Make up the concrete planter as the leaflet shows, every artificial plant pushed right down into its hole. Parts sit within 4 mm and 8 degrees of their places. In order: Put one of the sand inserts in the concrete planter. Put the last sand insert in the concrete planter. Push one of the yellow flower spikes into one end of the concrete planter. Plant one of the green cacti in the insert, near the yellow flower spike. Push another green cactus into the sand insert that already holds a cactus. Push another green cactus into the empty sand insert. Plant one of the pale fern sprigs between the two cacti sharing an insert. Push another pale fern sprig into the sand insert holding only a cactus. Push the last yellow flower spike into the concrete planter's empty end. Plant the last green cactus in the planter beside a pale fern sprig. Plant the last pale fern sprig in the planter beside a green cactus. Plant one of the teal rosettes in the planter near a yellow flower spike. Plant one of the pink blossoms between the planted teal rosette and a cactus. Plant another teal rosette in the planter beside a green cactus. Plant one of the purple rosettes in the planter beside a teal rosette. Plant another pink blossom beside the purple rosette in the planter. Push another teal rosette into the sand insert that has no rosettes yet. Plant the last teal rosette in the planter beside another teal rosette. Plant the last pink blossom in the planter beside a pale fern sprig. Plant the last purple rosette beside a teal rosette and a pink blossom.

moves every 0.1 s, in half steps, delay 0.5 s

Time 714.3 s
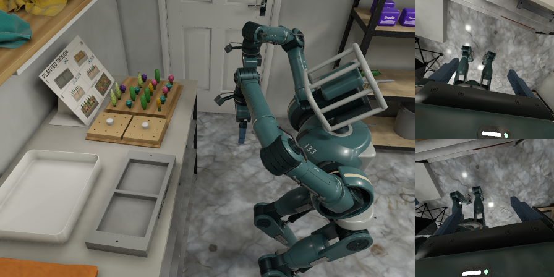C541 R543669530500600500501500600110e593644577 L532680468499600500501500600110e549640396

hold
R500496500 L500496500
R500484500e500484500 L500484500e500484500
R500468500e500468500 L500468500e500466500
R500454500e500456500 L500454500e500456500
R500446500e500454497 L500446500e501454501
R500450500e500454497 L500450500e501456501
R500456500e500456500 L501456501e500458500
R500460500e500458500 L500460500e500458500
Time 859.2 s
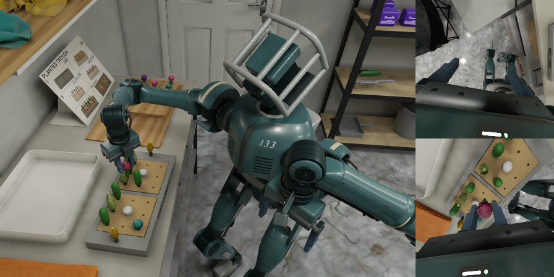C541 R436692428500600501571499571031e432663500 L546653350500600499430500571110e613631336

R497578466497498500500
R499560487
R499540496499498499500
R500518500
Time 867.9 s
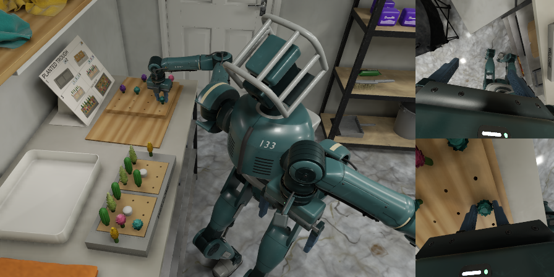C541 R447727580505599516596500472034e519664561 L546653350500600499430500571110e612632336

R500470497500494500500e486392486
R500470497499494499500e470358470
R501472496e452346452
R501472496497496500500e435350435
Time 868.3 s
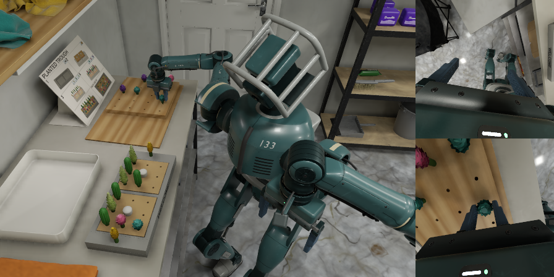C541 R447724580504599516596500472034e519662561 L546653350500600499430500571110e612632336

R500472492497494500500e418362418
R499472490500492500500e404382404
R500476486499492499500e397408397
R500474489500494500500e391430391
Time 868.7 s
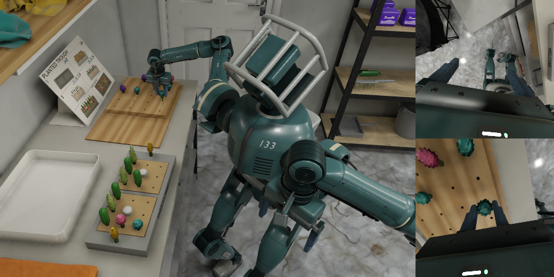C541 R447717580504599516597500476034e516642558 L546653350500600499430500571110e612632336

R500474489500494500500e391454391
R499472490500494500500e394476394
R500474489500494500500e398496398
R499474487500492500500e402514403
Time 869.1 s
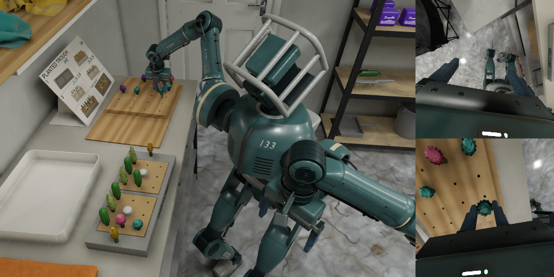C541 R447711578504599516598500480034e500613542 L546653350500600499430500571110e613632336

R496476479499490501500e398534398
R493478476499488501500e402546405
R491486480499490501500e431542434
Re470522470
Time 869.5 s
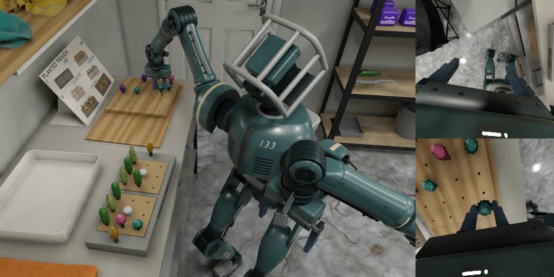C541 R447706576503599516599499485034e477603519 L546653350500600499430500571110e612632336

hold
R500500500500500500500
hold
hold
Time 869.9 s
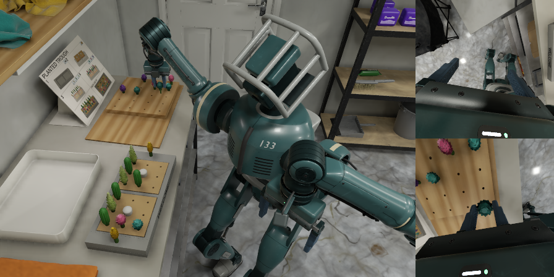C541 R447701572502599516600500492034e457608499 L546653350500600499430500571110e612632336

hold
R477488511500506500500
R452476523501512501500
R429466534500516500500e472534511
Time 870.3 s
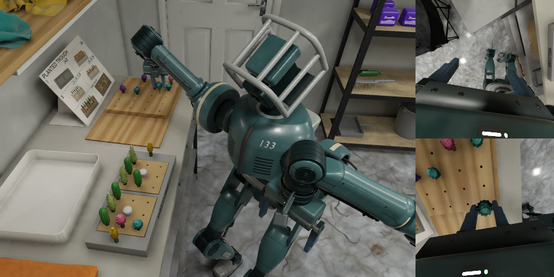C541 R446700571501599516600500494034e453611495 L546653350500600499430500571110e612632336

R422462538500520500500e470540521
R429464537500518500500e477536525
R448474527501512501500e487526524
R472486514501506501500
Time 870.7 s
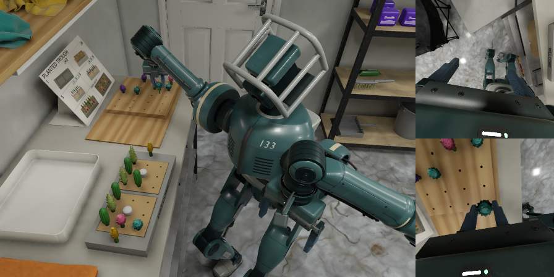C541 R445699571501599516600500493034e452612495 L546653350500600499430500571110e612632336

R490494504
hold
hold
R492502508500484500500
